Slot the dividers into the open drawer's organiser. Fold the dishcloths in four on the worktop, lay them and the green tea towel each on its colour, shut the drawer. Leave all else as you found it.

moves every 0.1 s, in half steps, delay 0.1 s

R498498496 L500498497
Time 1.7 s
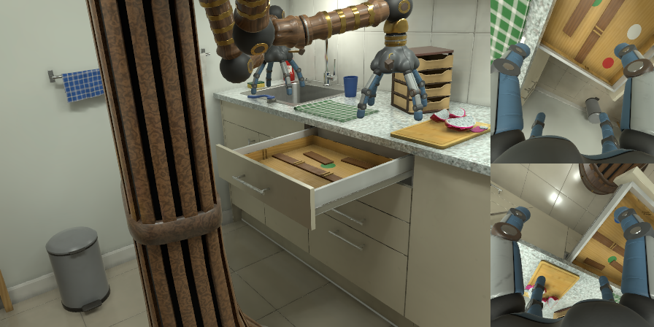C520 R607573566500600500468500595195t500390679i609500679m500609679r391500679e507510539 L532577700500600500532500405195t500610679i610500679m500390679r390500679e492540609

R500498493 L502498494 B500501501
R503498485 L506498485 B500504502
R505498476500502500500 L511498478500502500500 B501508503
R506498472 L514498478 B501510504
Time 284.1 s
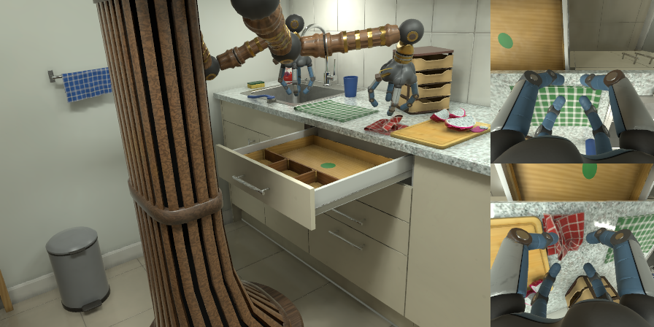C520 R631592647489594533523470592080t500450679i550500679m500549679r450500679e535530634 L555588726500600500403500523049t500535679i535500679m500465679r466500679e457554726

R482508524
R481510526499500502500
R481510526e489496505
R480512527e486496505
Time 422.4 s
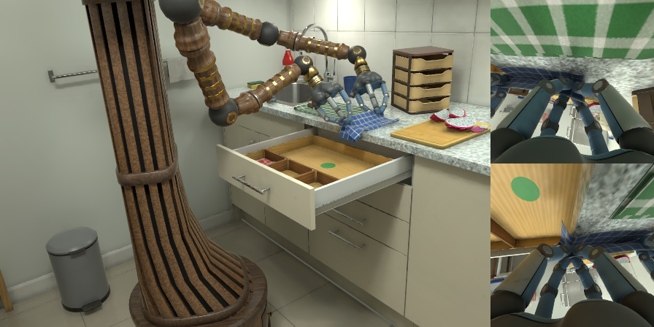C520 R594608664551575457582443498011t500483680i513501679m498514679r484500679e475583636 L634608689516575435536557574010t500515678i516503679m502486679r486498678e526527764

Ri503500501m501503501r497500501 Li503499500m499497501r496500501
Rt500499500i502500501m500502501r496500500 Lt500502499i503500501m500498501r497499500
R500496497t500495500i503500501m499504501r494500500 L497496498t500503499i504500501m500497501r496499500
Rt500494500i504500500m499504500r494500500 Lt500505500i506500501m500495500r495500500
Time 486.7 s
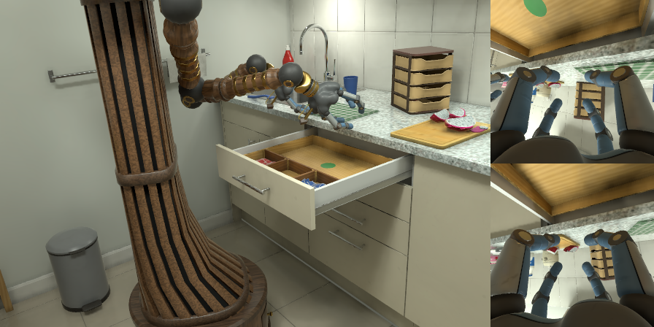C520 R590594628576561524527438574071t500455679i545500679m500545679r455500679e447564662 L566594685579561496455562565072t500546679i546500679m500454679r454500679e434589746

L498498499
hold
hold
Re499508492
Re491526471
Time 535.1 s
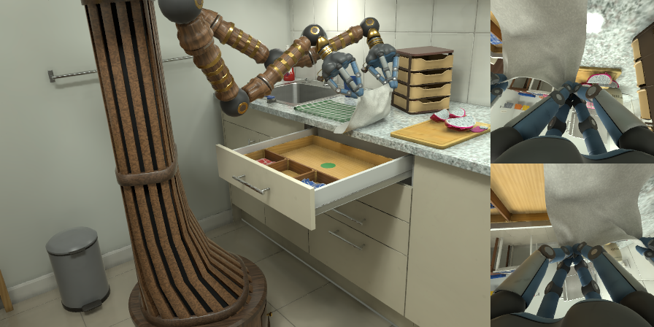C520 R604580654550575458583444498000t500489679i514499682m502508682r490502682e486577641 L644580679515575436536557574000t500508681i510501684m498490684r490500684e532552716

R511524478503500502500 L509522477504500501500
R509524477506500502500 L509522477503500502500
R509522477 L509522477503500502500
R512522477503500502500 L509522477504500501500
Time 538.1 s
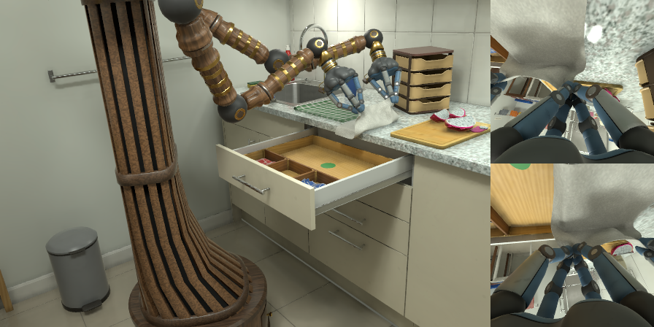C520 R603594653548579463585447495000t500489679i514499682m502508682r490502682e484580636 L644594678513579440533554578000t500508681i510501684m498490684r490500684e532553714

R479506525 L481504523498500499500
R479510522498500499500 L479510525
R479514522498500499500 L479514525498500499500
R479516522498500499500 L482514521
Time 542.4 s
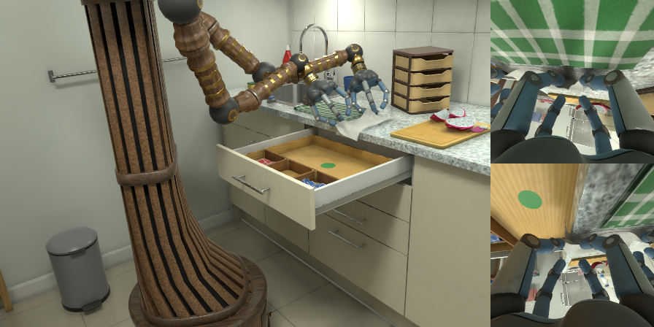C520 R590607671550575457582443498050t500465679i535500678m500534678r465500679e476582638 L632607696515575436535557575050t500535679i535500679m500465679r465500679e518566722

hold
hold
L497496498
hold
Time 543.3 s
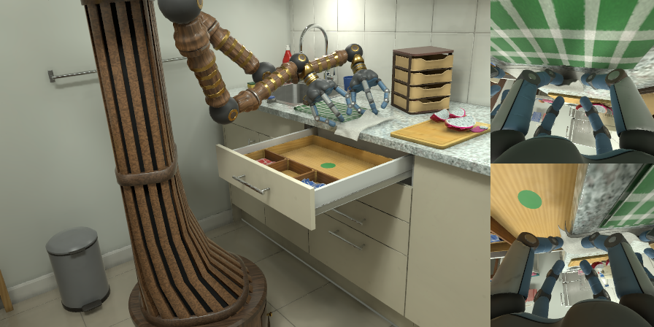C520 R590607671550575457582443498055t500463679i537500679m500537679r463500679e476582638 L632607696515575436535557575055t500537679i537500679m500463679r463500679e518566722

R492498504 L494496505
R487496511 L489496512
R485494517 L487494518
R484492518 L486492519
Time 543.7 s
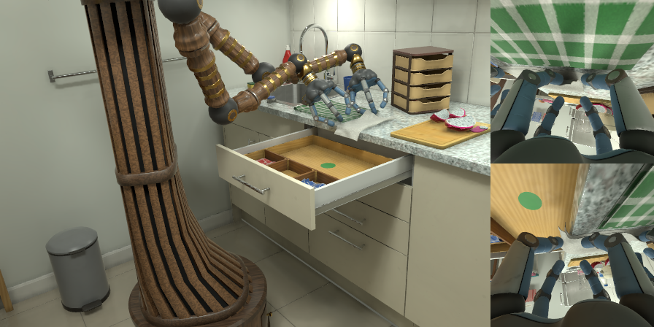C520 R589607672551575458582443498055t500463679i537500679m500537679r463500679e475582638 L631607698516575436535557575055t500537679i537500679m500463679r463500679e518567723

R485492517 L487490518
R485490517 L487490518
R487488515 L488488516
R487484515 L488486516
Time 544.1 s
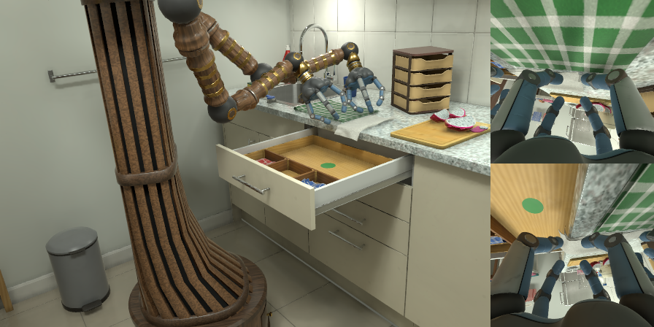C520 R586605677551575458582443499055t500463679i537500679m500537679r463500679e474581640 L628605703516575436535557575055t500537679i537500679m500463679r463500679e516568724

R485484514 L488482516
R485482514 L488480516
R488482513 L488482513
R491484508 L491484508
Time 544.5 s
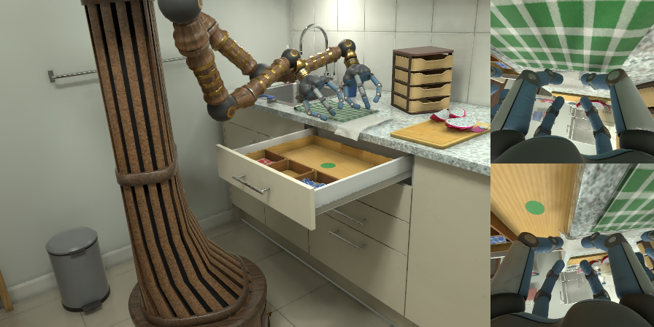C520 R583602680551575458582443499055t500463679i537500679m500537679r463500679e474580642 L626602707516575436535557575055t500537679i537500679m500463679r463500679e515568726

R495488504 L495488504
hold
hold
hold
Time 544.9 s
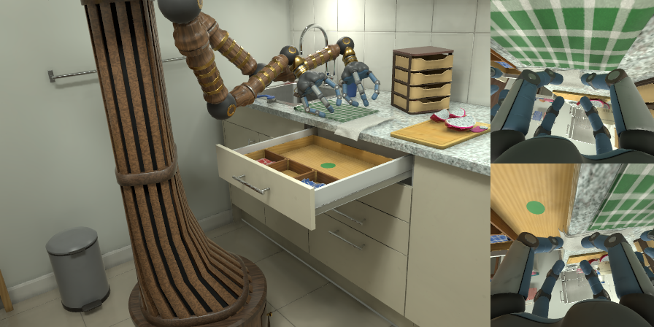C520 R582600682551575458582443499055t500463679i537500679m500537679r463500679e474579643 L625600709516575436535557575055t500537679i537500679m500463679r463500679e515568727

hold
R497498498 L497496498
R495498496501500498500t500499500i501500500m500502500r499500500 L496494499501498498500
R493498492502498497500 L494494501502498497500
R491498488504498495500t500498500i502500500m500502500r498500500 L493492500505498496500
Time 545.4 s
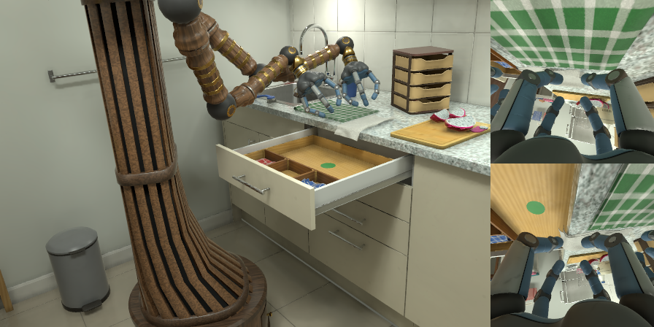C520 R582600682552575459581442499057t500462679i538500679m500538679r462500679e473580642 L625599709517575436535556575055t500537679i537500679m500463679r463500679e514569727

R489498487508498493500 L492488501506496495500
R486500485509498492500t500498500i502500500m500502500r498500500 L490486503508496493500
R483500483509498492500i502500500r498500500 L488486506510496493500
R483498480512498491500t500498500i502500500m500502500r497500500 L486484509512494491500
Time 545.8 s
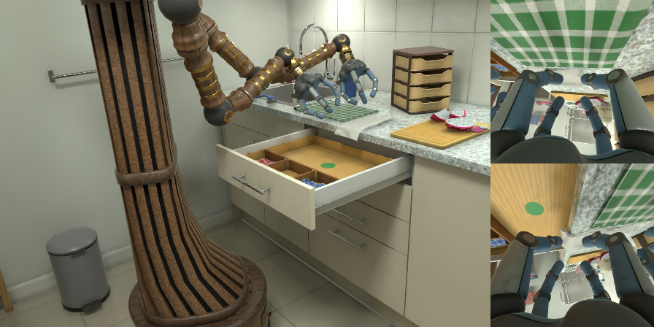C520 R580600680557574463579438497060t500460679i540500679m500540679r460500679e471583637 L623597710521578441535550579055t500537679i537500679m500463679r462500679e511571726

R483498480514496488500i502500500r498500500 L483482510513494489500
R481498479515496486500t500498500i502500500m500502500r498500500 L480482510514494491500
R482498477515498486500 L480480510514492491500
R484500478514496488500t500498500i502500500m500502500r498500500 L477482511515492489500
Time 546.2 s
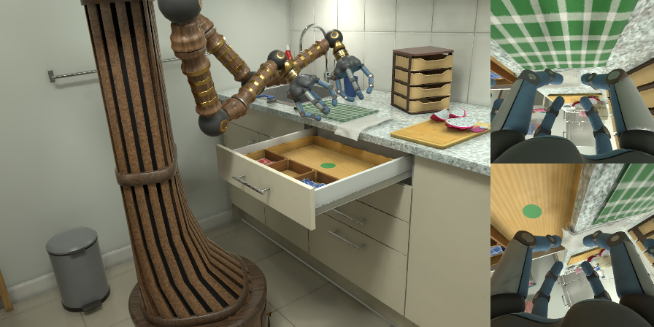C520 R576600675565571473572431491065t500458679i542500679m500542679r458500679e466590623 L620594714532582452534538586055t500537679i537500679m500463679r462500679e504577725

R487500478514496488500m500502500 L478484513515492489500
R488500479515496486500t500498500i502500500m500502500r498500500 L477486515513492489500
R491502481515496486500m500502500 L474486515513492489500
R493502482515494489500t500498500i502500500m500502500r498500500 L474486515515494489500
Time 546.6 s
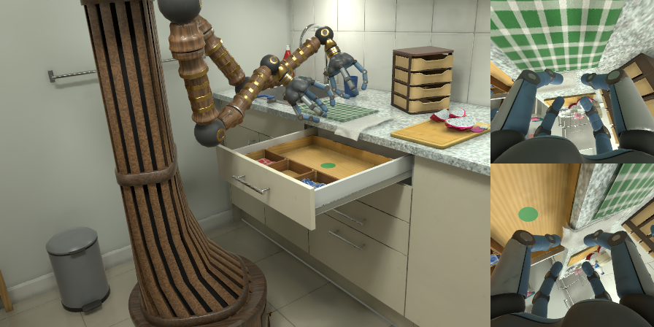C520 R574600672572567482566426486069t500456679i544500679m500544679r456500679e464594612 L616591717540583461531527591055t500537679i537500679m500462679r462500679e499581723

R492502484517492490500i502500500 L472488514515494489500
R493504482517492490500t500498500i502500500m500502500r498500500 L472492514515492489500
R493506482515492489500i502500500 L473494517515492489500
R495506484515492489500t500498500i502500500m500502500r498500500 L471494519514492491500
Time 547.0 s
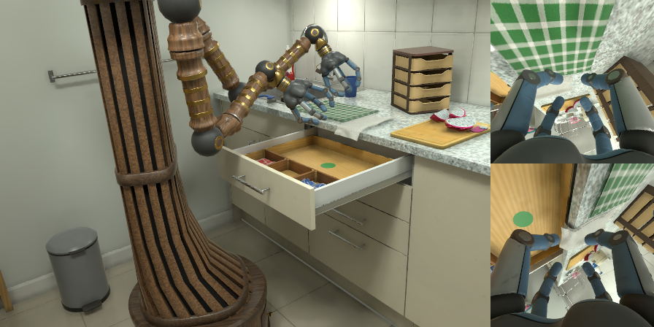C520 R573600669577563494561423480073t500454679i546500679m500546679r454500679e462597598 L610589722549583474528514595055t500537679i537500679m500462679r462500679e491586721

R495506484517492490500r498500500 L470496518515494493500
R495508484517492490500t500498500i502500500m500502500r498500500 L470498518515494496500
R495510484517492490500 L469500519514494498500
R497512483517492490500t500498500i502500500m500502500r498500500 L469498522514496501500
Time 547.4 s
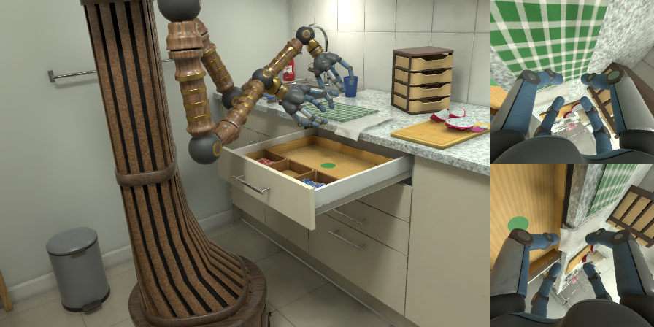C520 R572602667582557506556422474077t500452679i548500679m500548679r452500679e462599582 L604588727554583485524502597055t500537679i537500679m500462679r462500679e483589719

R497512483517492490500m500502500 L466498522513496502500
R496514485515492489500t500498500i502500500m500502500r498500500e506492428 L465498521513496502500
R496516485514492491500m500502500r498500500 L462500522513496502500
R499516484517492490500t500498500i502500500m500502500r498500500 L462498524513496502500
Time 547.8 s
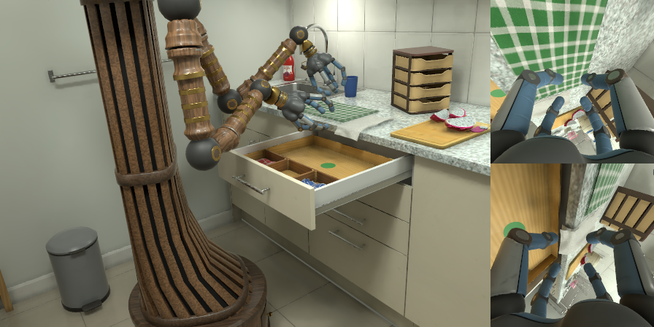C520 R572605664585549517552421467081t500449679i550500679m500550679r450500679e462598566 L597589732554584495521492598055t500537679i537500679m500462679r462500679e478592717

R500516483517492490500i502500500r498500500 L459498525513496502500
R499516484515492489500t500498500i502500500m500502500r498500500 L458500526515496503500
R502516484515492489500i502500500 L457500528515496503500
R503518485517492490500t500498500i502500500m500502500r498500500 L454502528513496502500
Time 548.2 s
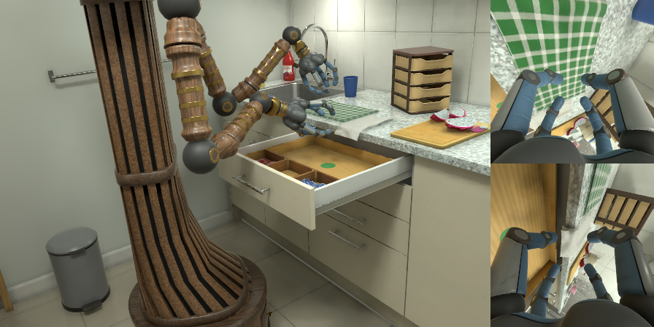C520 R573609661588538529547422459086t500447679i553500679m500553679r447500679e461594550 L587589740552585507518481597055t500537679i537500679m500462679r462500679e471594715

R503518485517490490500 L454502528513496502500
R505518484515490489500t500498500i502500500m500502500r498500500 L453502530513496502500
R506518482516490492500 L452502532513496502500
R507520483516490495500t500498500i502500500m500502500r498500500e494488468 L450502531513496502500
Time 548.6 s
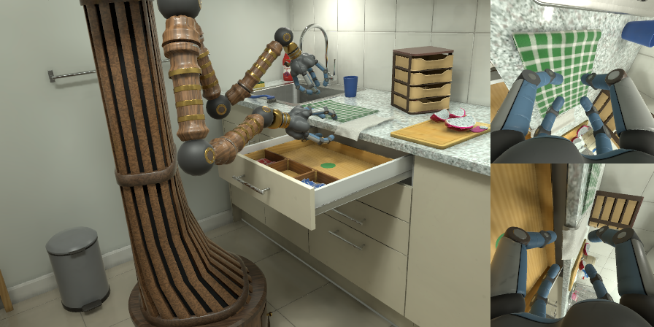C520 R574612658588529538545424454090t500445679i555500679m500555679r445500679e459592543 L578589746551584515516473595055t500537679i537500679m500462679r462500679e466596713

R511522481515490496500m500502500e495490474 L454502528513496502500
R513520482514490495500t500498500i502500500m500502500r498500500e490494483 L458504526513496502500
R513518482511492495500m500502500e489496492 L463504523510496503500
R511518485510494497500t500498500i502500500m500502500r498500500e488498496 L467502518509498502500
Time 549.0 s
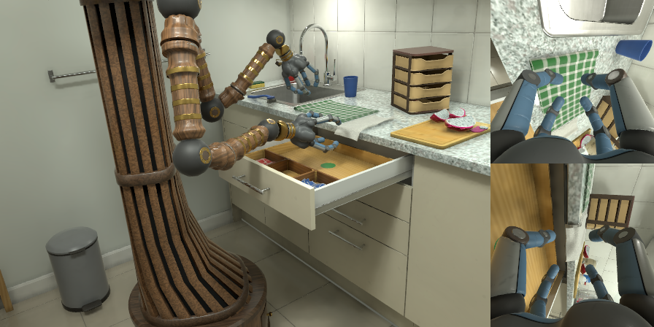C520 R577617654586521547546428448095t500443679i557500679m500557679r443500679e457590537 L568590753550583526513464592055t500537679i537500679m500462679r462500679e457598708

R510514490508494499500i502500500r498500500e489500502 L474502515507498500500
R507512490506494499500t500498500i502500500m500502500r498500500e490502503 L478502513
R504508495i502500500r498500500e493502502 L486500509503498500500
R501504496503498500500e498502503 L491500506
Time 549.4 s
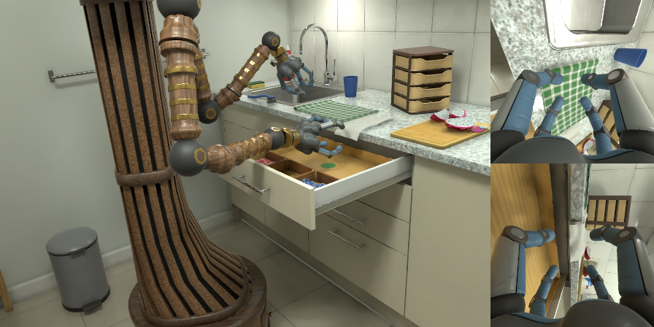C520 R579620653584518551548430447098t500441679i559500679m500559679r441500679e455590537 L564591756549582529512461591055t500537679i537500679m500462679r462500679e454598706

Re499500502 L494498501502500501500
hold
L498498499
hold
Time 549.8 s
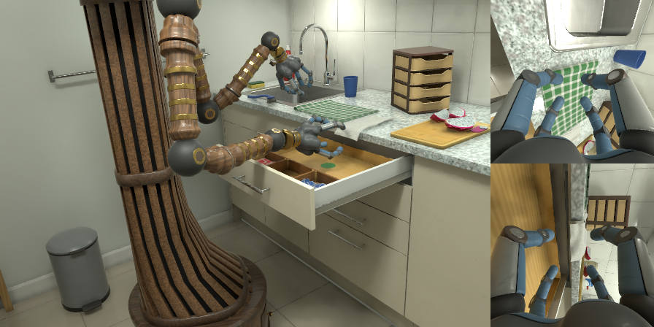C520 R579620653584518552548430446099t500441679i559500679m500559679r441500679e454590537 L563591757549582530512460591055t500537679i537500679m500462679r462500679e453598706

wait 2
R499498502 L499500502
hold
R499500502
hold
R497498500
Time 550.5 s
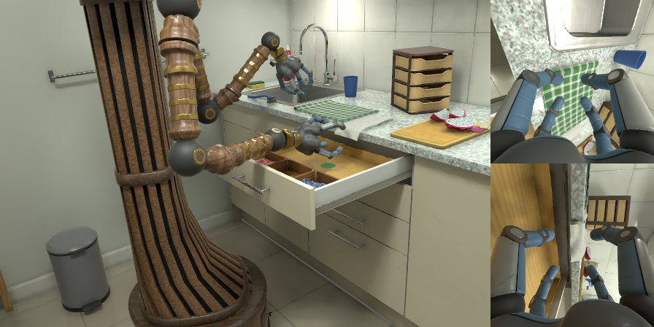C520 R579620653584518552548430446099t500441679i559500679m500559679r441500679e454590538 L563591757549582530512460591055t500537679i537500679m500462679r462500679e453598706

hold
R500498500
R505500504
R511500508
R519498511
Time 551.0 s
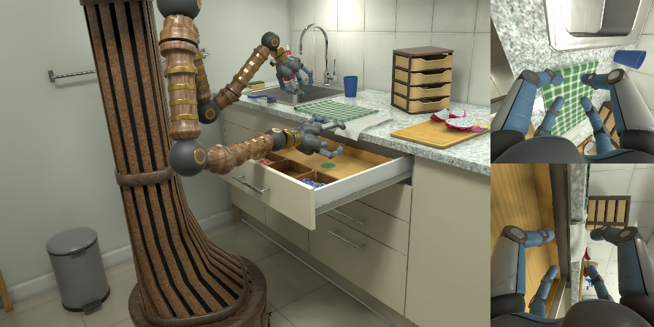C520 R579620653584517552548430446099t500441679i559500679m500559679r441500679e454590538 L563591757549582530512460591055t500537679i537500679m500462679r462500679e453598706

R524498515
R526498519
R527498517e523508522
R525498516e523508522
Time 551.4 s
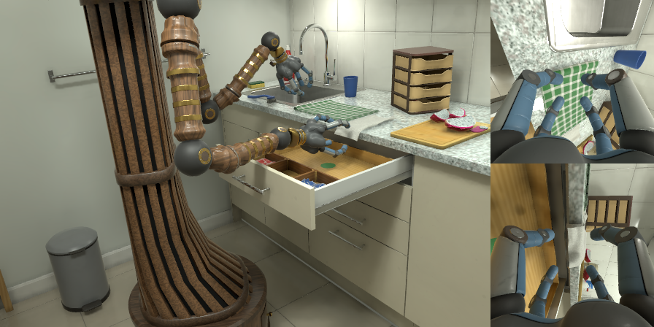C520 R585620657584517552548430446099t500441679i559500679m500559679r441500679e458592543 L563591757549582530512460591055t500537679i537500679m500462679r462500679e453598706

R525498516e521508523
R525498516e520508527
R525498516e518506526
R524498515e518506526
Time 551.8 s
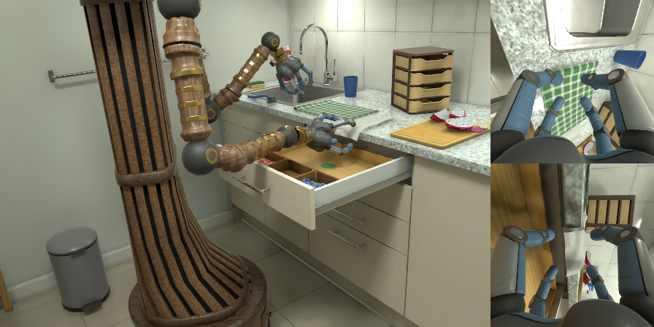C520 R591620661584517552548430446099t500441679i560500679m500559679r441500679e462594548 L563591757549582530512460591055t500537679i537500679m500462679r462500679e453598706

R519498514e515506523
R513498509e510504517
R506498505e507502510
Re504500505
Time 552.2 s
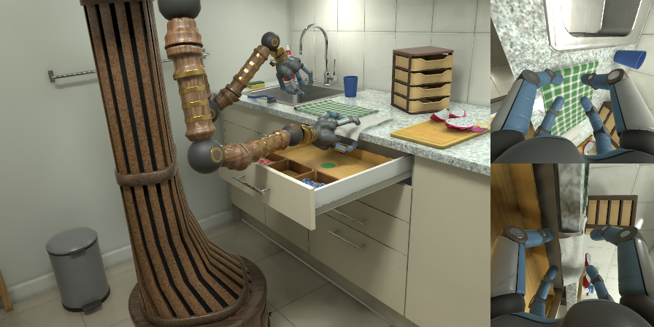C520 R596620664584518552548430446099t500441679i560500679m500559679r441500679e465595553 L563591757549582530512460591055t500537679i537500679m500462679r462500679e453598706

hold
hold
hold
R500498497t500503499i497500499m500497499r503500499
R500496497t500507498i490500498m500490498r510500498
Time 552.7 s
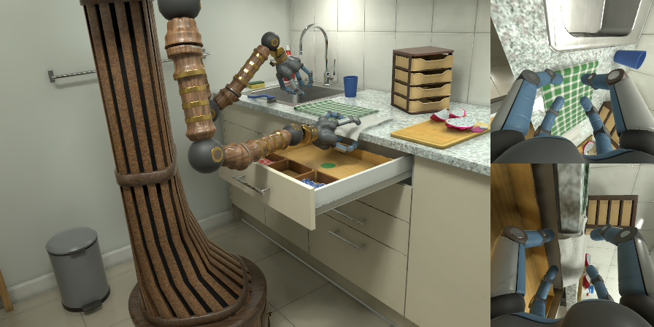C520 R596620664584518552548430446098t500441679i559500679m500559679r441500679e465595553 L563591757549582530512460591055t500537679i537500679m500462679r462500679e453598706

R500494497t500501500i499500500m500499500r501500500
R498494499t500508499i489500498m500489498r511500498
R497494498t500500501i500500501m500500501r500500501
R495494496t500502500i496500500m500496500r504500500
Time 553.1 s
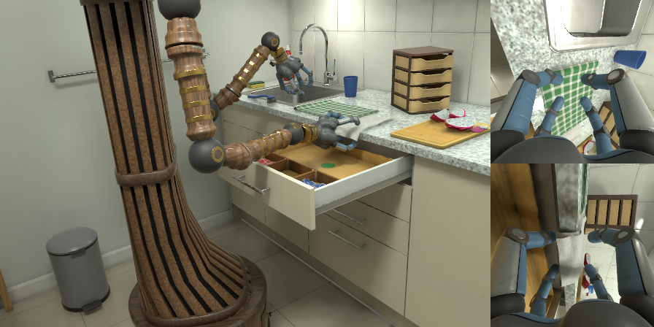C520 R596619664584518552548430446082t500448678i550500678m500550678r450500678e466595552 L563591757549582530512460591055t500537679i537500679m500462679r462500679e453598706

R494496495t500510497i485500496m500485496r515500496
R492498497t500504501i497500501m500498501r503500501
R492498497t500500501i500500501m500500501r500500501
R491496496t500508498i488500497m500488497r514500496
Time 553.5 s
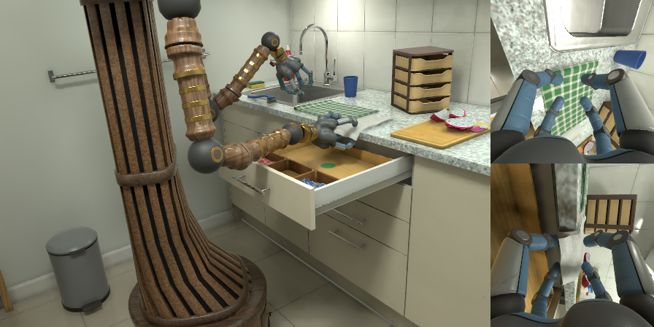C520 R596619663584518552548430446072t500453678i544500677m500544677r455500678e465594551 L563591757549582530512460591055t500537679i537500679m500462679r462500679e453598706

R491496496t500520492i472500488m500471488r529500488
R492496494t500523491i468500486m500468486r532500486
R492494497t500515494i479500491m500479491
R490490497t500509498i494499500m499494499r518504493
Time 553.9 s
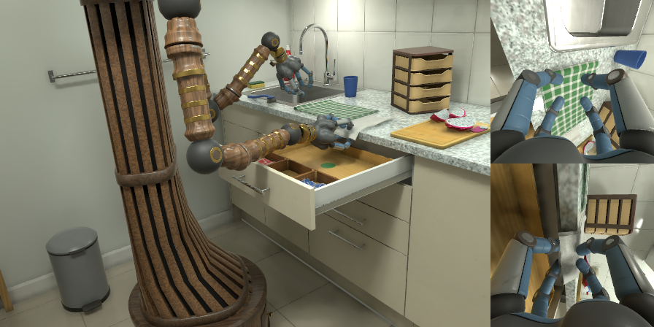C520 R594619662584518552548430447036t500466674i521502669m502521669r468495674e465594550 L564591757549582530512460591055t500537679i537500679m500462679r462500679e453598706

R488488496t500506499i500498502m498500502r513505496
R488486496t500505500i502498503m498502503r511506497
R488484496501500498500t500504500i504498504m499504504r508506498e505496489
R494494495t500499502i504499504m499504504r499502502
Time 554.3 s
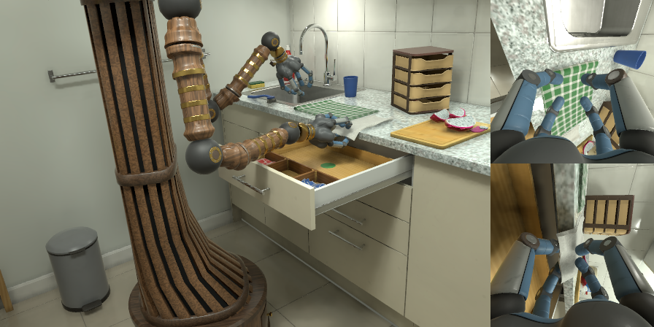C520 R593617661584517552548430446031t500471674i521501672m500521672r478499672e464594548 L563591757549582530512460591055t500537679i537500679m500462679r462500679e453598706

R498496499t500498502i504500503m500504503r496500503 L500500500
R500494497i503500502m500503502
R498494499t500499501i503500502m500503502r497500502
R497494498t500501501i501500501m500501501r499500501
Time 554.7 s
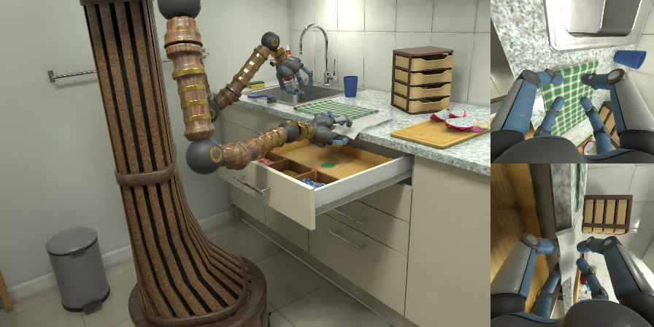C520 R592616661584517552547430446038t500468677i526500676m500526675r474500675e465593547 L563591757549582530512460591055t500537679i537500679m500462679r462500679e453598706

R496492499t500505499i494500498m500494498r506500498
Rt500508497i490500495m500490495r510500496
R498496499t500505498i493500497m500493497r507500497
Rt500500501i500500501m500500501r500500501
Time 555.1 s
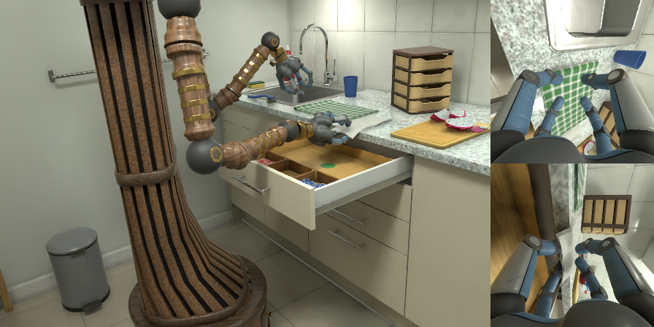C520 R592615661584517552547430446026t500475675i520500673m500520673r480500673e465593546 L563591757549582530512460591055t500537679i537500679m500462679r462500679e453598706

Rt500497502i505500503m500504503r496500503
R497498500t500497502i505500503m500505503r495500503
Ri504500502m500504502r496500502
Rt500498501i503500502m500504502r496500502
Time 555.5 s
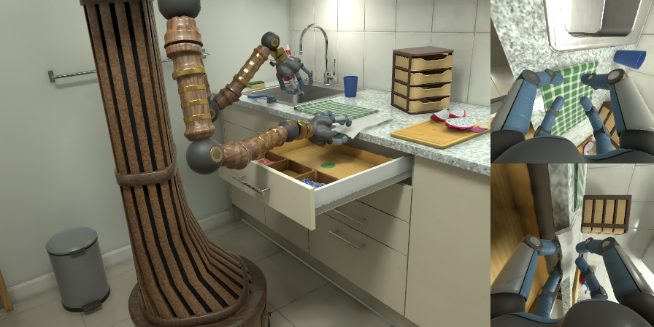C520 R592615661584517552547430446031t500472677i523500676m500523676r477500676e465593546 L563591757549582530512460591055t500537679i537500679m500462679r462500679e453598706

Ri503500502m500503502
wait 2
R497498500t500504498i494500497m500494497r506500497
R496496502t500511495i485500492m500485492r515500493
Rt500519490i474500484m500473484r526500485
R497496500t500518490i474500484m500474484r525500484
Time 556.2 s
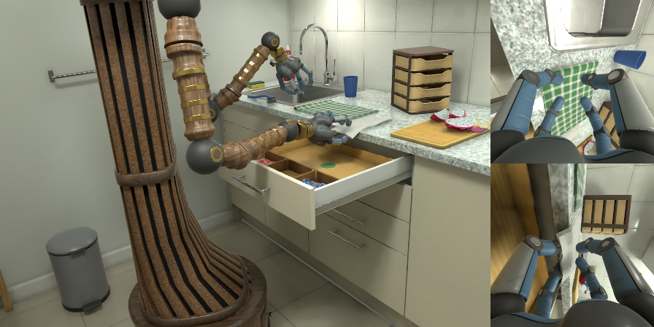C520 R592615661584517552547430446025t500476675i520500675m500520675r480500674e465593546 L563591757549582530512460591055t500537679i537500679m500462679r462500679e453598706

Rt500511494i483500490m499482489r518501489
Rt500504499i492500496m498490495r510503495
R498498499t500500501i498500500m498496499r504503499
R498496499t500501500i496501499r505503498
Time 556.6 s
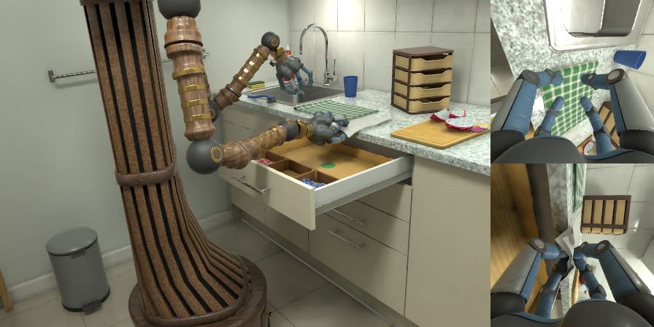C520 R592614661584517552547430446008t500484672i511499670m502512671r488497671e465593546 L563591757549582530512460591055t500537679i537500679m500462679r462500679e453598706

Rt500502499m498494497
Rt500503499i495501498r507502497
Rm498493497
Ri494501497
Rt500504499m498492496r508502496
hold
R500498500i493500497m498491496
Rt500505498
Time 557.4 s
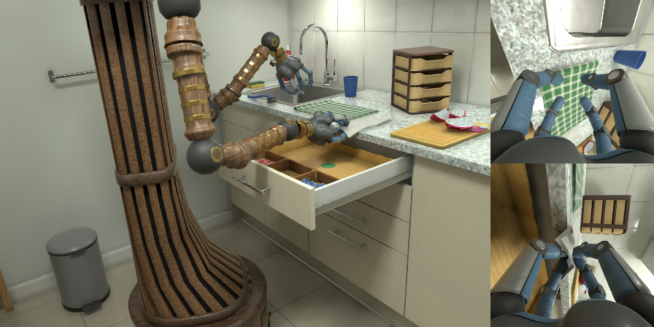C520 R592614661584517552547430446009t500484674i511500672m502512673r488498673e465593546 L563591757549582530512460591055t500537679i537500679m500462679r462500679e453598706

Ri492500496r509502495
Rm498490495r510503495
Rt500506497i491500495
hold
Rm498489494r511502494
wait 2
R498494499t500507497
R498492499i490500495
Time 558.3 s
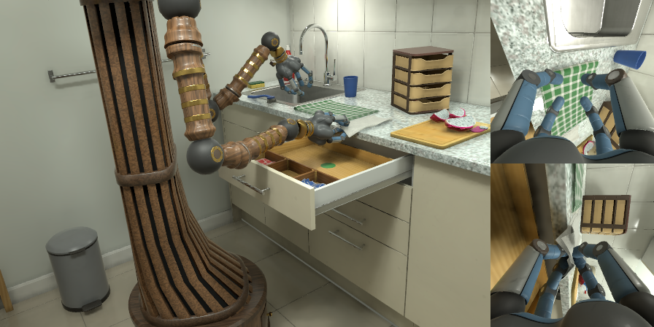C520 R592614661584517552547430446008t500484675i511500673m502512674r488497674e466593546 L563591757549582530512460591055t500537679i537500679m500462679r462500679e453598706

R498490499500500503500
R498484499499500504500t500507496m498488493r512503493
R498478496496500505500i489500494
R496476495495500506500e524490481
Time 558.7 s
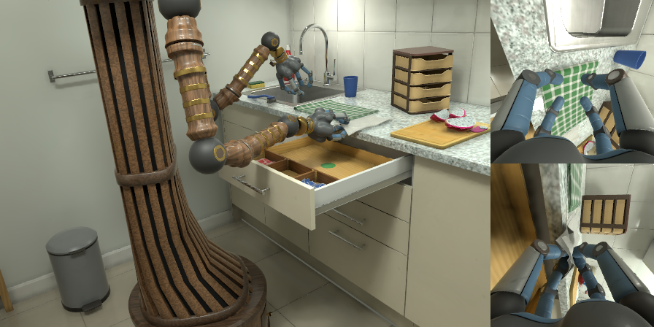C520 R592611661583520552549431447008t500484676i511500674m502512674r488498674e469591543 L563591757549582530512460591055t500537679i537500679m500462679r462500679e453598706

R492470491494500508500e519490481
R487466491492500511500t500508496e515492483
R485464487492500514500e511494485
R482464487492500514500t500509495i487500493m498486492r514502492e506496492
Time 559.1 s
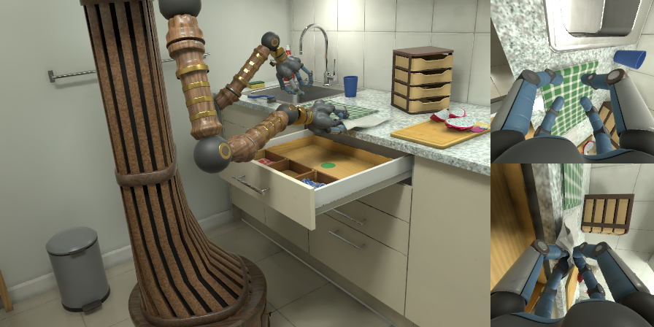C520 R591605659582528550554432450008t500485676i511500674m502512674r488498675e472590540 L563591757549582530512460591055t500537679i537500679m500462679r462500679e453598706

R482462487492500511500t500508496i489500494m498487493r512502493e501498498
R483460485492500511500r513502493e495502506
R483462485493500510500e491508513
R482462487494500508500t500512493i484500490m498482489r517502489e486510519
